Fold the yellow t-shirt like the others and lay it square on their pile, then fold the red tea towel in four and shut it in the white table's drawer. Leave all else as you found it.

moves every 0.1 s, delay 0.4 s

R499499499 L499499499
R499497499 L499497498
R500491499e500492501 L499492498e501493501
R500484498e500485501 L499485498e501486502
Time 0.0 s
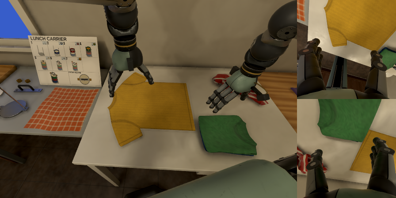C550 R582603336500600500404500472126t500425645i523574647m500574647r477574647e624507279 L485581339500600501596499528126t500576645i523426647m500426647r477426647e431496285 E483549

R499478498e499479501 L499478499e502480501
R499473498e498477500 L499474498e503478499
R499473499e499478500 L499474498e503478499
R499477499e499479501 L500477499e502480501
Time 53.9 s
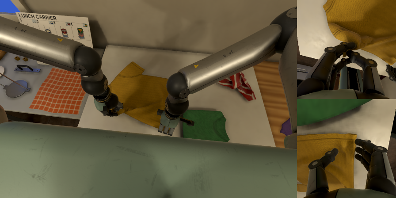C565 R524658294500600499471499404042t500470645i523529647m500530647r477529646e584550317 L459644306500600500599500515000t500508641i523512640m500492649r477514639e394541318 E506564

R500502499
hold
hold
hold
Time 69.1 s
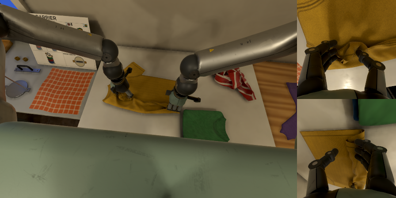C565 R535657323502599516481517403042t500469645i523529647m500529646r477529647e595546313 L467658337501600508581504442048t500534645i523468647m500468646r477468647e405546324 E506564

R499485498494500500500 L500483500497500501500
R499486499495500501500 L500484500498500500500
R499489498496500501500 L500488500498500500500
R499492498497500500500 L500492500
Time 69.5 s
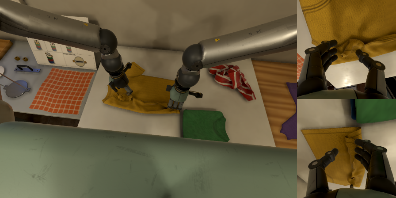C565 R534650322501600508482508402042t500469645i523529647m500529646r477529647e596540312 L467650338500600504581502442048t500534645i523468647m500468646r477468647e404541323 E506564

L500495500
hold
hold
Rt500501500i500498500m500499500r500498500 L501500498500499500500t500498500i500502500m500501500r500502500
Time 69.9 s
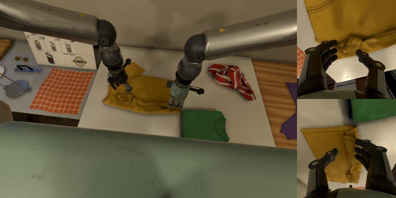C565 R533645322500600501481501402042t500469645i523529647m500529646r477529647e597537311 L467645338500600501581500442048t500534645i523468647m500468646r477468647e404538323 E506564

Rt500505500i500494500m500495500r500495500 L501500498500497500500t500494500i500506500m500505500r500506500
R500500498t500508500i500491500m500492500r500492500 L500500498500495500500t500491500i500509500m500508500r500509500
R500501498500499500500t500511500i500489500m500490500r500490500 L499500498500494500500t500489500i500511500m500510500r500511500
R500501498t500511500i500495500m500490500r500490500 L499501497500492500500t500488500i500511500m500511500r500511500
R499502498t500505500i500494500m500495500r500495500 L500502496500490500500t500494500i500506500m500510501r500506500
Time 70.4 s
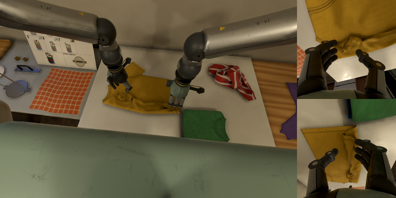C565 R533644322500600500481500402042t500469645i523529647m500529646r477529647e597536311 L467644338500600500582500442047t500533645i523469647m500468646r477469647e404537323 E506564

R499502497t500505500m500496500r500496500 L500502496500488500500t500494500i500505500m500505500r500505500
R499502497t500503499i500497499m500499499 L500502496500485500500t500499500i500501500m500500499r500501500
R499502497t500501500i500498500m500499500r500499500 L500502495500483500500t500493498i500504499m500502499r500504499
R499503496500499500500t500502500i500498500m500499500r500499500 L499503495500483501500t500498500i500502500m500502500r500502500e501502501
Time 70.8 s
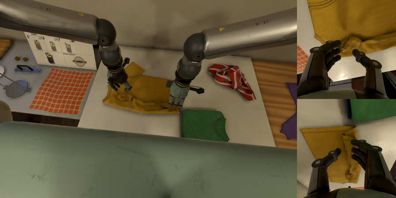C565 R533645321500600500482500402022t500479645i523519647m500519646r477519647e597537311 L467645338500600500587500450027t500523645i523480647m500478646r477480647e403538323 E506564

R499503496t500507498i500496499m500497500r500496499 L499503495500482501500t500496499i500503499m500502500r500503499
R499503496t500499500i500499500m500501500r500499500 L500502495500482500500t500491497i500505499m500504499r500505499
R499503497t500499500i500501500m500500501 L500502495500482500500t500501500i500499500m500501500r500499500
R499503497t500498501 L500503495501482500500i500498501r500498501
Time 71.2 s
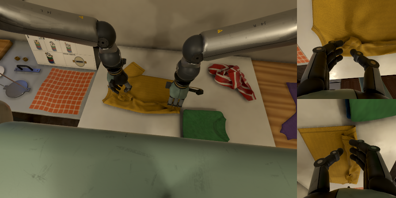C565 R533646321500600500482500402015t500483644i523515646m500516646r477515647e596538312 L467646336500600500595500470017t500518645i523484647m500483646r477484647e403540322 E506564

R499502497500499500500t500499501m500499500 L499503494501482500500m500499501
R499502496 L499503494500482500500t500502501r500499500
R499503496 L499503495500482500500
R499503497 L500503495500483501500
